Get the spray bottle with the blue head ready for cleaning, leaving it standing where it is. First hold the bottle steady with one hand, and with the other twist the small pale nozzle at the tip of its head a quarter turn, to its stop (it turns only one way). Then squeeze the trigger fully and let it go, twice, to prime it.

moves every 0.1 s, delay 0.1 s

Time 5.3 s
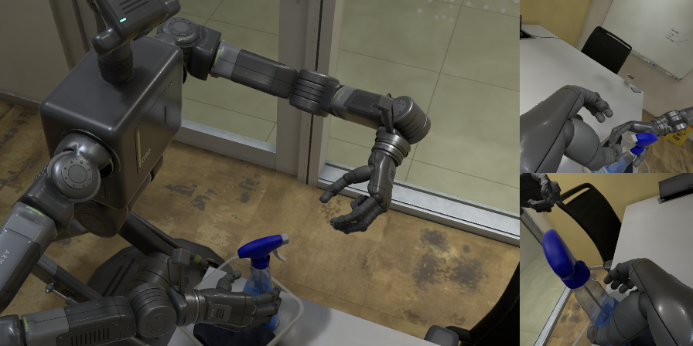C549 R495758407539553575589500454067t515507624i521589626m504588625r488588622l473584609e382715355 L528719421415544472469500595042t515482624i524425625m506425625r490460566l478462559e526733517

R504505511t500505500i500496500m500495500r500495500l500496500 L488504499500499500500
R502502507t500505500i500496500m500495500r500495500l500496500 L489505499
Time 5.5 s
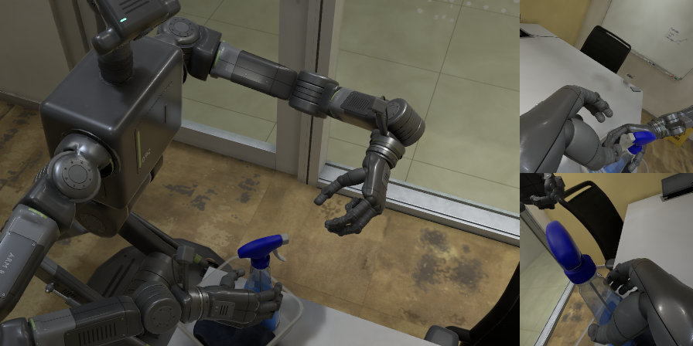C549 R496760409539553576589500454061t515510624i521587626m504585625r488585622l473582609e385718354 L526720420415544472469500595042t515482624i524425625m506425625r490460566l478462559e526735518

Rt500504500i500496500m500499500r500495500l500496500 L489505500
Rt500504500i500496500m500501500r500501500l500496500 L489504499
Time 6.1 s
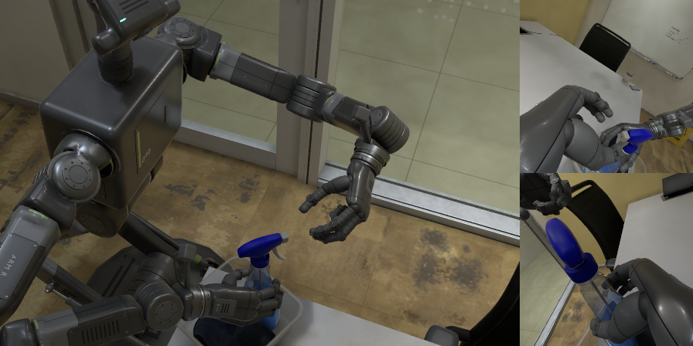C549 R496760410539553575589500454049t515517624i521578626m504584625r488584622l473574609e386719354 L519723419415544471468500595042t515482624i524425625m506425625r490460566l478462559e525739519

Rt500499500i500499500l500499500 L493502499e500500502
Rt500504500i500498500m500498500r500499500l500505500 L495501500
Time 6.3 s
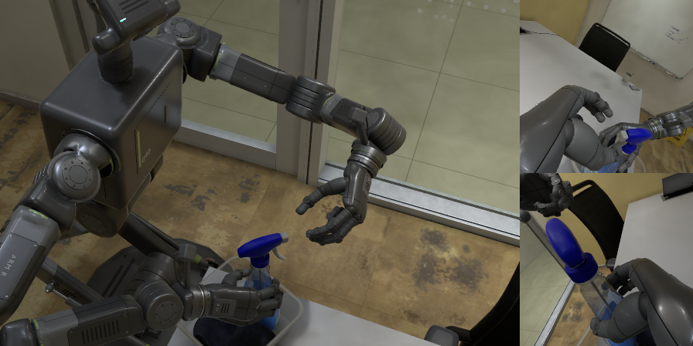C549 R496760410539553575589500454048t515518624i521577626m504584625r488584622l473572609e386719354 L518724418415544471468500595042t515482624i524425625m506425625r490460566l478462559e524740519

Rt500509499i500495499m500497500 L497500501
Rt501513498i500493499m500496500r500498500 L498500501
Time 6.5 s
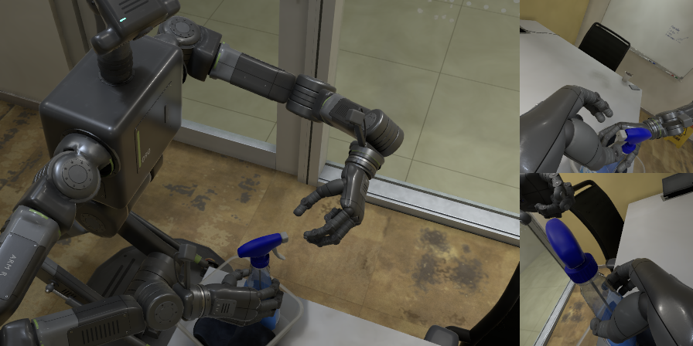C549 R496760410539553575589500454047t515518625i521577626m504583625r488584622l473575609e386719354 L517724418415544471468500595042t515482624i524425625m506425625r490460566l478462559e525740520

Rm500497499
Rt500513498i500492499m500495499l500499500
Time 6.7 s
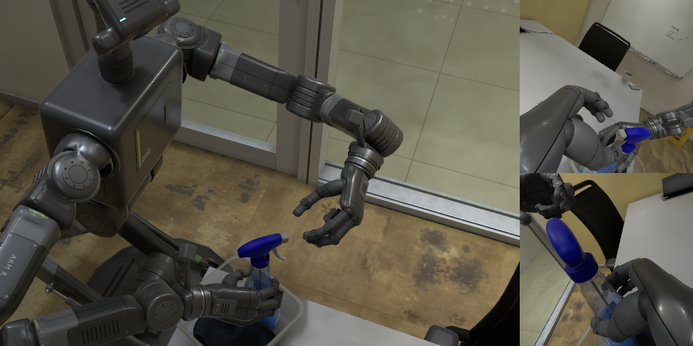C549 R496760410539553575589500454045t516519624i521576625m504583625r488584622l473577609e386719354 L517725418415544471468500595042t515482624i524425625m506425625r490460566l478462559e525740520

Rr500498500 L499498501
hold
Rl500499500
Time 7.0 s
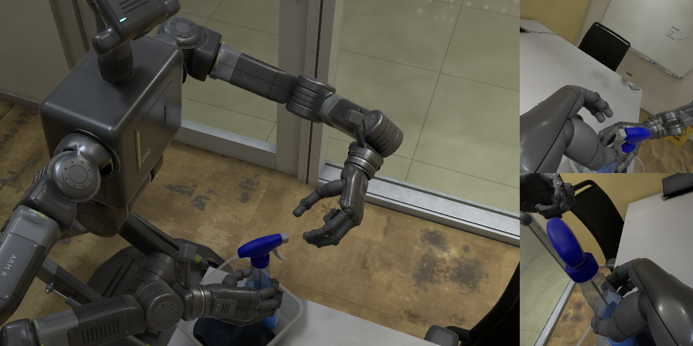C549 R496760410539553575589500454044t515520624i521575625m504582625r488583622l473576609e386719354 L517725418415544471468500595042t515482624i524425625m506425625r490460566l478462559e525740520

hold
L498500501t500495500i500505500m500505500
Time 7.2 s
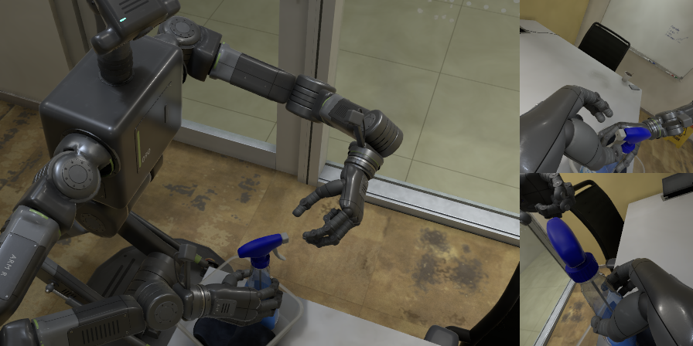C549 R496760410539553575589500454043t515520624i521575625m504582625r488583622l473576609e386719354 L517725418415544471468500595042t515482624i524425625m506425625r490460566l478462559e525740520

L495501501
L491503500t500495500i500505500m500505500
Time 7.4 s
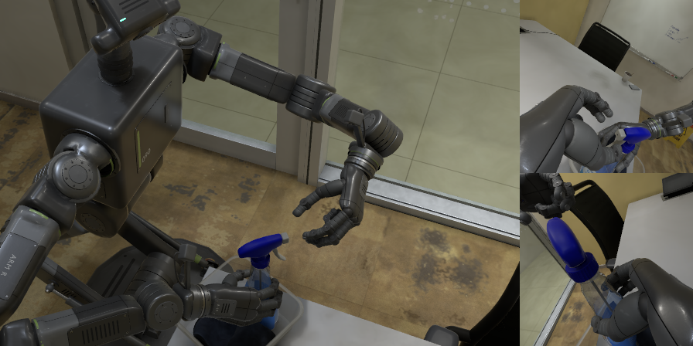C549 R496760410539553575589500454043t515521624i521575625m504582625r488583622l473575609e386719354 L517725418415544471468500595040t515481624i524426625m506426625r490460566l478462559e525740520

L487505498501499500500t500496500i500505500m500505500
L485506497i500505500m500505500
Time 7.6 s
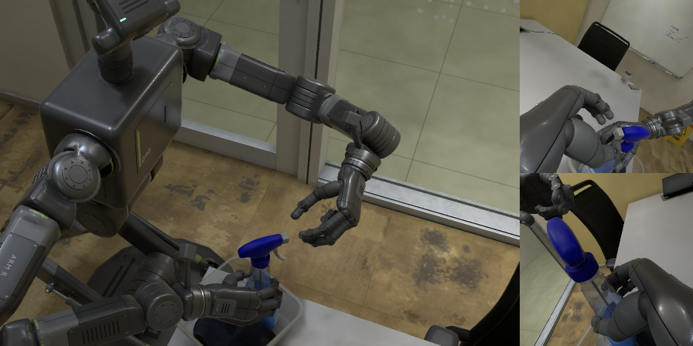C549 R496760410539553575589500454042t515521624i521575625m504581625r488583622l473575609e386719354 L515726417415544471468500595032t515477624i524430625m506430625r490460566l478462559e524741520

L486505498t500497500i500505500m500505500
L490504499t500497500i500505500m500505500
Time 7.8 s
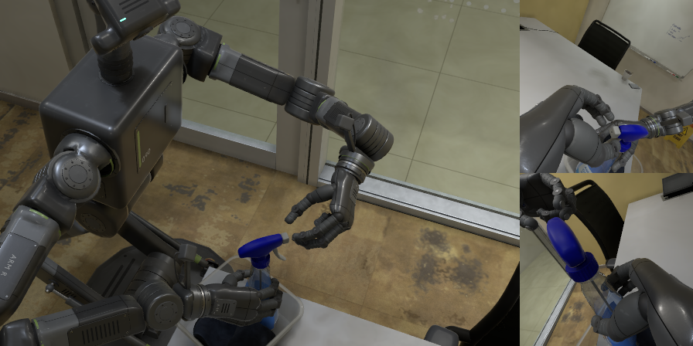C549 R496760410539553575589500454042t515521624i521575625m504581625r488583622l473575609e386719354 L512727416415544471467499595027t515475624i524433626m506433625r490460566l478462559e524742520

Rt501512498i499492499m500495500r500498500l500499500 L493503499t500497500i500505500m500505500
L495501500t499496500i500506500m500499500
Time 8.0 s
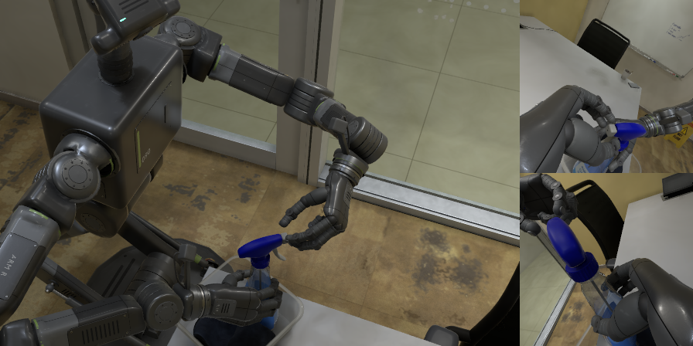C549 R496760410539553575589500454042t515521624i521575625m504581625r488582622l473575609e386719354 L510728416415544471467499594022t516473624i524436626m506436625r490460566l478462559e524743520

L496500500t499496500i500500499m500498500
Lt500496500i500499500
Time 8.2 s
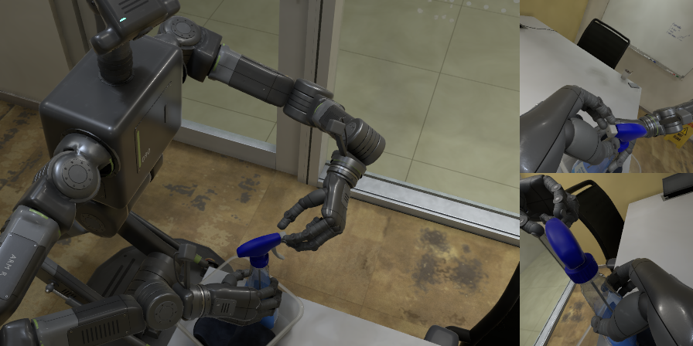C549 R496760411539553575589500455042t515520624i521574625m504580625r488582622l473575609e386719354 L509729415415544471467499594018t515471624i524439626m506437625r490460566l478462559e523744520

Lt500496500
Lt500496500
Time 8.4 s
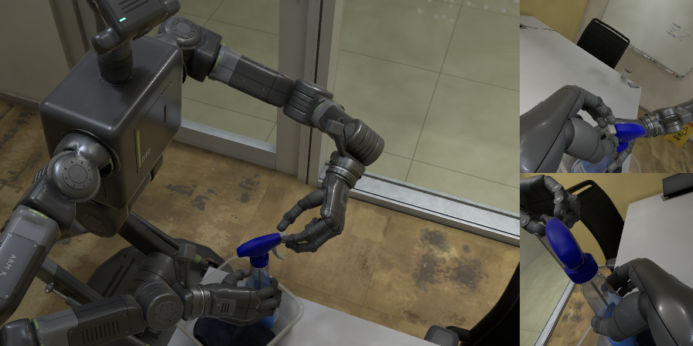C549 R496760410539553575589500454041t515520625i521574625m504580625r488581622l473574609e386719354 L509729415415544471467499594017t515469624i524438625m506435625r490460566l478462559e523744520

Lt500496500
Lt500496500
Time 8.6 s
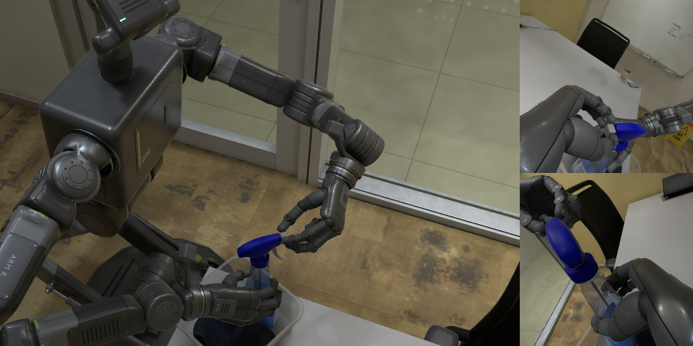C549 R496760410539553575589500454041t515520625i521574625m504580625r488581622l473574609e386719354 L509729415415544471467499594015t515466624i524437626m506435625r490460566l478462559e523744520

Lt500496500
Lt500497499i499504499m500502499
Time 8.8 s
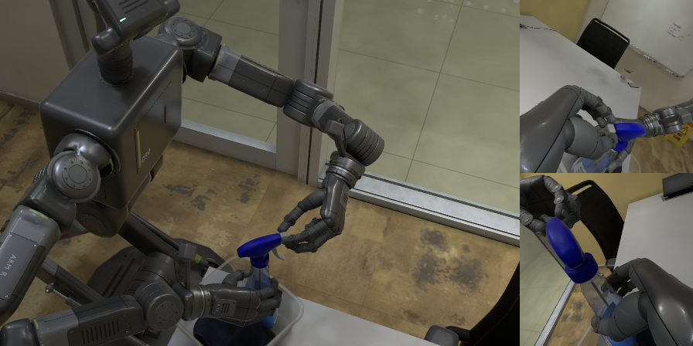C549 R496760410539553575589500454041t515520625i521574625m504580625r488581622l473574609e386719354 L509729415415544471467499594014t515465624i524437626m506435625r490460566l478462559e523744520

Lt501490496i499509497m500506498r500500498l501499498
Lt502483493i498512496m500510496r500500497
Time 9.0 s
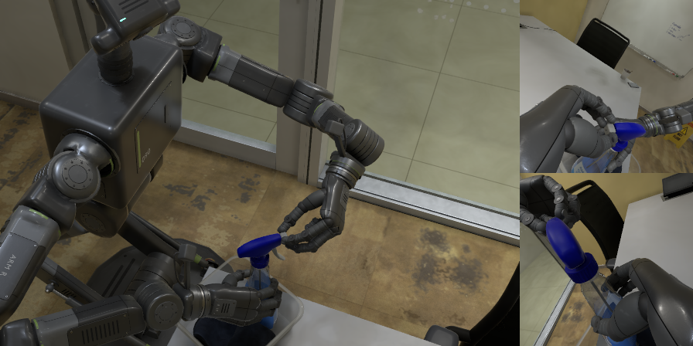C549 R496760410539553575589500454041t515521625i521574625m504580625r488581622l473574609e386719354 L509729415415544471467499594013t515464625i524437626m506435625r490460566l478462559e523744520

Lt502481492i498512496l501499497
Lr500500497
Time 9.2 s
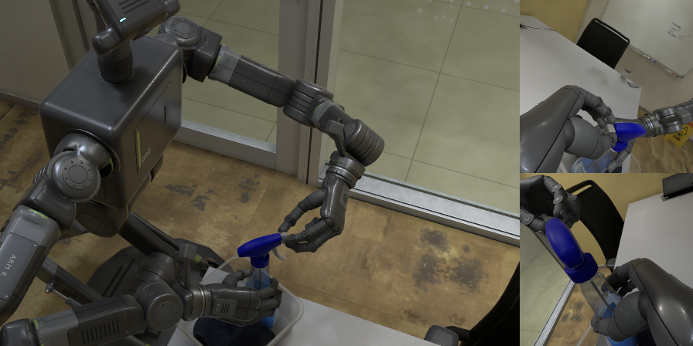C549 R496760410539553575589500454041t515521625i521574625m504580625r488581622l473574609e386719354 L509729415415544471467499594010t515463624i524439625m506437625r490460564l479461558e523744520

Lm499509497r500500497l500500498
Lt503482493r500500497l500500498
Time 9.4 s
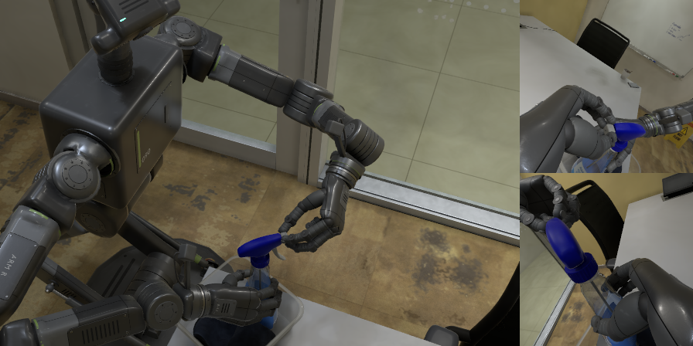C549 R496760410539553575589500454041t515521625i521574625m504580625r488581622l473574609e386719354 L509729415415544471467499594010t515463623i524439625m506437625r490460563l479460556e523744520

Lt502485494i498509497m500507497
Lt501494498i499503499m500503499r500500501l501500500
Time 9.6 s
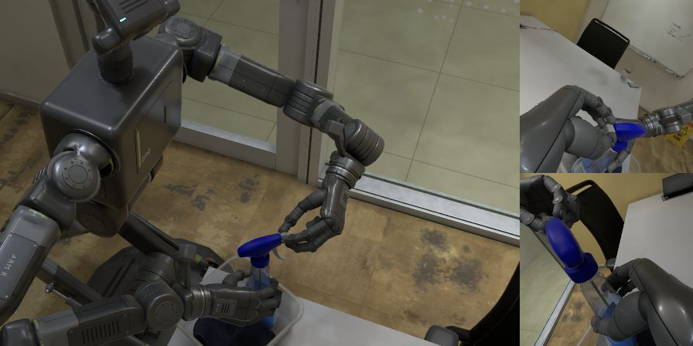C549 R496760410539553575589500454041t515521625i521574625m504580626r488581622l473574609e386719354 L509729415415544471467499594010t515463624i524439625m506437625r490460561l479460555e523744520

Lt500501500i500499500m501500500l500500501
Lt500501500i500499500m500499500
Lt500501500i500498500m500498500l500500501
Lt500502500i500498500m500497500
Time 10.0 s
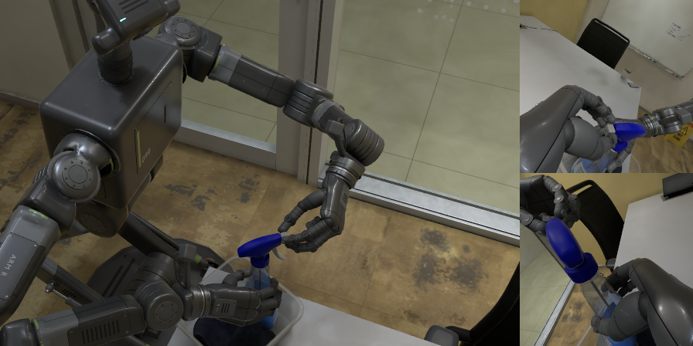C549 R496760410539553575589500454041t515521625i521574625m504580626r488581622l473574609e386719354 L509729415415544471467499594013t514465624i524437625m506435625r491460562l479460555e523744520

Li500498500
Li500498500
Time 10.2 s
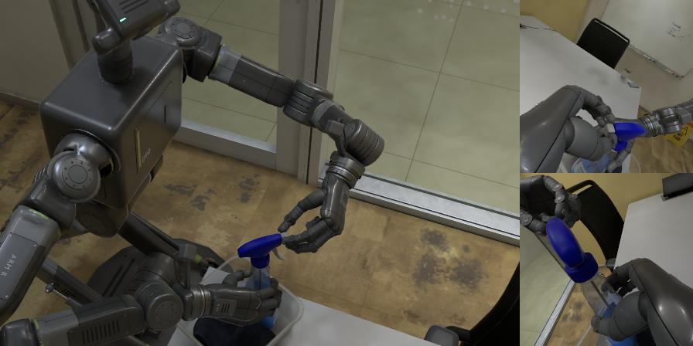C549 R496760410539553575589500454041t515521624i521574625m504580626r488581622l473574609e386719354 L509729415415544471467499594016t514466624i524436625m506433625r491460562l479460556e523744520

Li500499500m500501500
Lm500503500
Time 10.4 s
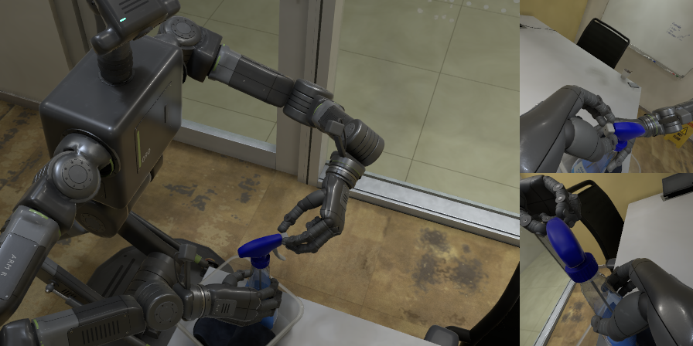C549 R496760410539553575589500454041t515521624i521574625m504580626r488581622l473574609e386719354 L509729415415544471467499594017t514466624i524434625m506433625r491460562l479460556e523744520

Lt500504500i500501500r500500502l500500502
Lm500501500
hold
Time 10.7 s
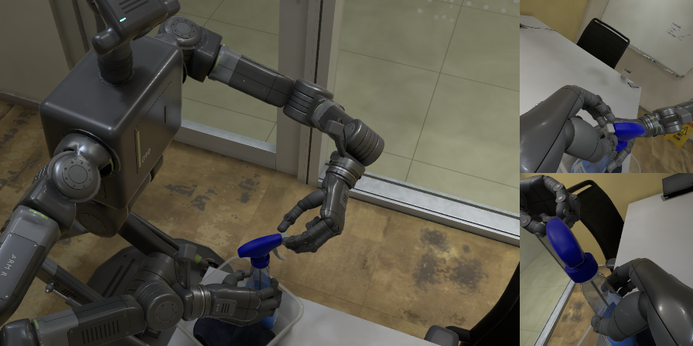C549 R496760410539553575589500454041t515521624i521574625m504580626r488581622l473574609e386719354 L509729415415544471467499594019t514468624i524435625m507435625r491460563l479460557e523744520

hold
L500502500500500501500t501497501i500505500r500500502l500501502
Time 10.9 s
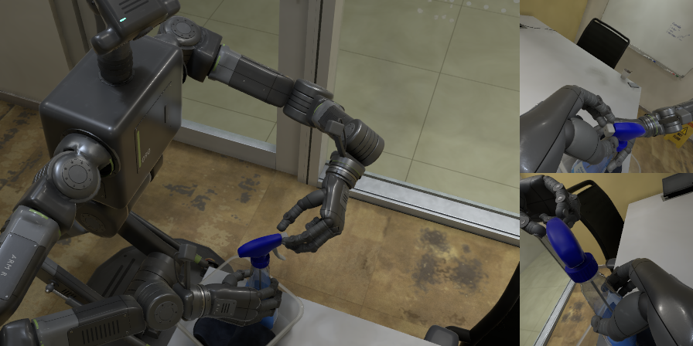C549 R496760410539553575589500454041t515521624i521574625m504580626r488581622l473574609e386719354 L509729415415544471467499594020t514470624i524435625m507434625r491460564l479460558e523744520

Rt500512497i500494499r500498500 L500504499499501502500
Lt501496500i500501500
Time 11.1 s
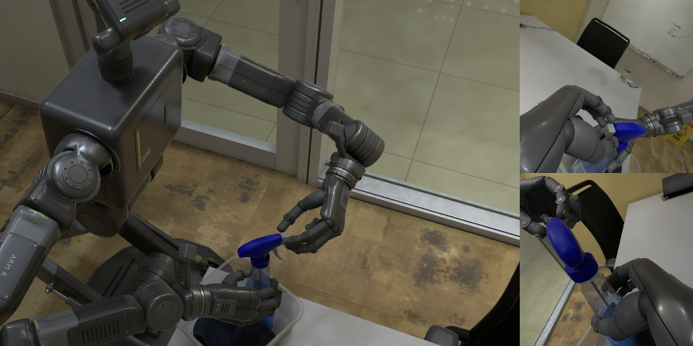C549 R496760410539553575589500454041t515521624i521574625m504580626r488581622l473574609e386719354 L509729415415543471467499595018t515469624i524437626m507435625r491460565l478461559e523744520

L500500501t500495500
Lt500495500
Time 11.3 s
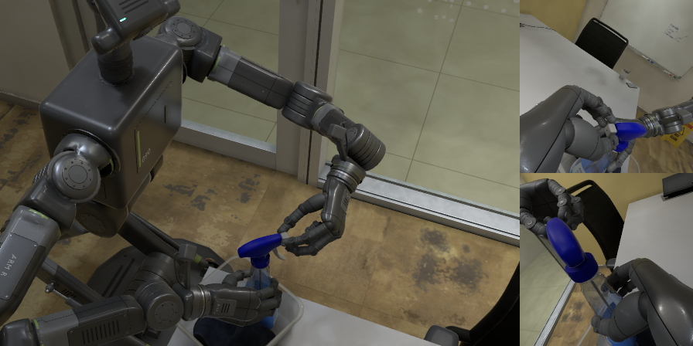C549 R496760410539553575589500454041t515521624i521574625m504580626r488581622l473574609e386719354 L509730414414542471468499595016t515467625i524437626m507435625r491460566l478461560e523745519

Lt500499500i499503500m500501500
Lt501493497i499507498m500504498r500500499l501499499
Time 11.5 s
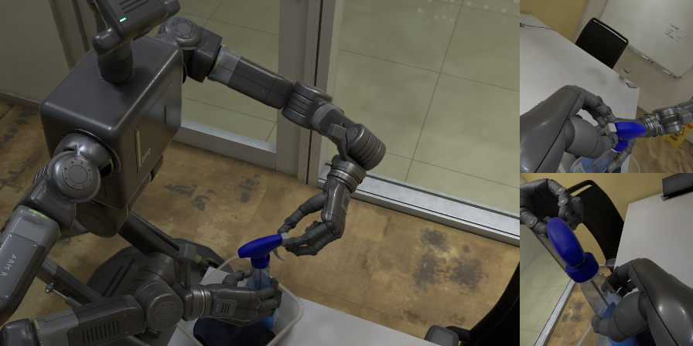C549 R496760410539553575589500454041t515521624i521574625m504580626r488581622l473574609e386719354 L509730415414542471468499595015t515465625i524436626m506435625r491460566l478461560e523745519

Lt502485494i498511497m499508497r500500497l501500497
Lt502480492i498512496m499509497l501500497
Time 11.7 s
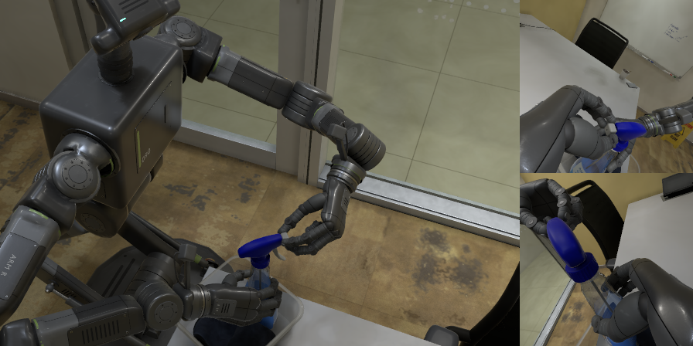C549 R496760410539553575589500454041t515521624i521574625m504580626r488581622l473574609e386719354 L509730415414542471468499595012t515465624i524438626m506437624r491460565l479461559e523745519

Lr499500497l501500497
Lt502480493i498512496r499500497l501500497
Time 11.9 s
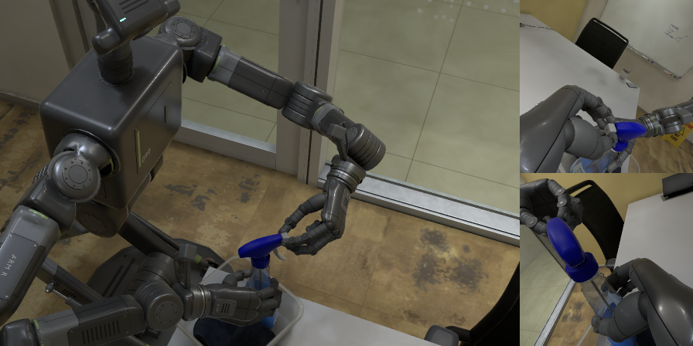C549 R496760410539553575589500454041t515521624i521574625m504580626r488581622l473574609e386719354 L509730415414542471468499595011t515464624i524438626m506438624r491460563l479461557e523745519

Lr500500497
Lr500500497l500500498
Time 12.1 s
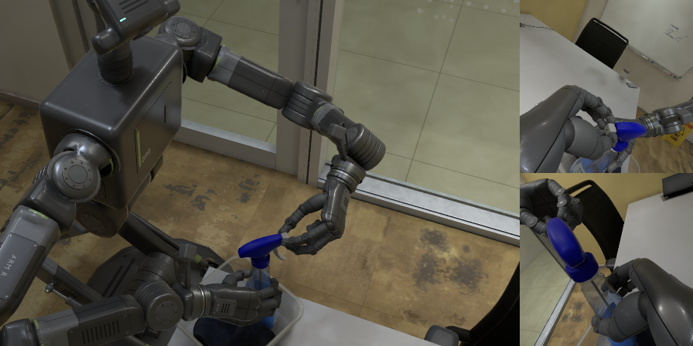C549 R496760410539553575589500454041t515521624i521574625m504580626r488581622l473574609e386719354 L509730415414542471468499595011t515464624i524439626m506438624r490460561l479461555e523745519

hold
Lt502481492r500499497l500499498
L500499502497500499500
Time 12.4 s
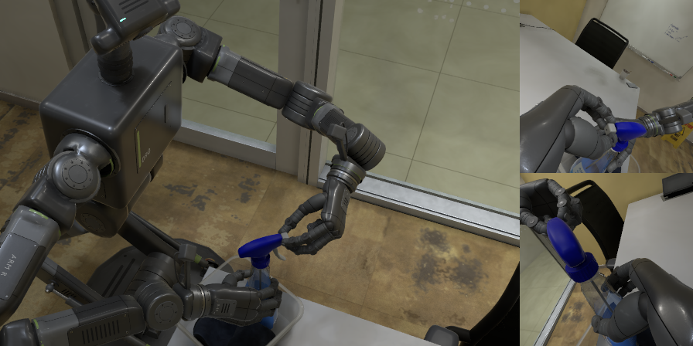C549 R496760410539553575589500454041t515521624i521574625m504580626r488581622l473574609e386719354 L509730415414542471468499595011t515464624i523438626m506438624r490460559l479461554e523745519

L500499502492500497500
L499499502486500495500r499499499l500499499
